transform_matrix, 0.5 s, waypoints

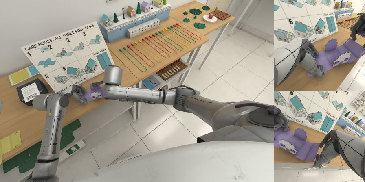R 595 -5 853, 0 4 -100, 100 -1 0, 18, tips 16 27 122, 17 74 124, 7 47 80, -11 44 71. L 598 158 805, -3 -54 -84, -100 3 2, 24, tips 15 -22 121, 17 -78 122, 7 -47 78, -11 -44 70. Base. Head -17 56. Camera 120 -21 1461, 53 -16 -83, -29 -96 0
right matrix: 0.009 1.000 0.001 0.595 0.999 -0.009 0.044 -0.005 0.044 0.000 -0.999 0.853; gripper: 0.018; thumb: 0.016 0.027 0.122; index: 0.017 0.074 0.124; middle: 0.007 0.047 0.080; ring: -0.011 0.044 0.071
left matrix: -0.012 -0.999 -0.032 0.598 -0.840 0.027 -0.542 0.158 0.543 0.020 -0.839 0.805; gripper: 0.024; thumb: 0.015 -0.022 0.121; index: 0.017 -0.078 0.122; middle: 0.007 -0.047 0.078; ring: -0.011 -0.044 0.070
base: 0.000 0.000 0.000
head: -0.299 0.978

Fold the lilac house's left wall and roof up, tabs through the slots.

right matrix: 0.012 1.000 -0.001 0.597 0.998 -0.011 0.055 0.047 0.055 -0.002 -0.998 0.883; gripper: 0.017; index: 0.017 0.074 0.123; middle: 0.007 0.046 0.080
left matrix: -0.009 -0.999 -0.038 0.597 -0.840 0.028 -0.542 0.158 0.543 0.027 -0.839 0.798; gripper: 0.028; thumb: 0.015 -0.021 0.122; index: 0.016 -0.081 0.124
base: 0.000 0.000 -0.001
